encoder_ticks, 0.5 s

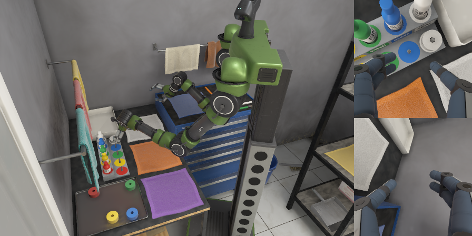R joints 16 -6 135 2 -100 -3, 537 -339 231, 91 -19 -37, 36 -8 93, 60, tips 0 -39 146, 12 38 147, -12 38 147. L joints -18 26 78 34 -72 97, 686 -26 97, 41 -2 -91, -2 -100 1, 61, tips 0 40 146, 12 -38 146, -12 -39 147. Torso joints 713. Base. Camera 134 1126 1104, 14 -81 -58, -99 -17 0
2232,1978,3579,2073,906,2014,60,0,-39,146,12,38,147,-12,38,147,1839,2347,2931,2434,1232,3149,61,0,40,146,12,-38,146,-12,-39,147,713,0,0,2048

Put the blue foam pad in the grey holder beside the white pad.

2231,1979,3578,2072,906,2015,60,0,-39,146,12,38,147,-12,38,147,1891,2188,3173,2312,1233,3362,62,0,40,146,12,-38,146,-12,-39,147,713,0,0,2048
